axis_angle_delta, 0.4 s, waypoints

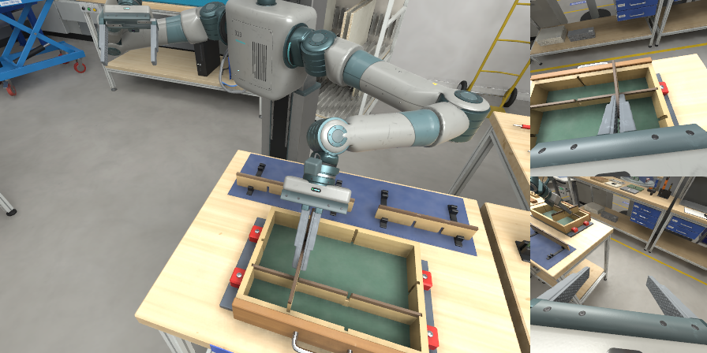R 490 -152 1150, 54 58 -61, 74 -67 2, 128. L 591 569 966, 60 27 -76, 40 -92 0, 5. Base. Camera 880 716 1495, -56 -47 -68, -66 75 2

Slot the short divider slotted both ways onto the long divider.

right position: 0.0 0.0 0.0; rotation: 0.87 0.49 -0.09 0.1
left position: 0.0 0.0 -0.9; rotation: -0.48 0.85 -0.20 0.6; gripper: 0.0
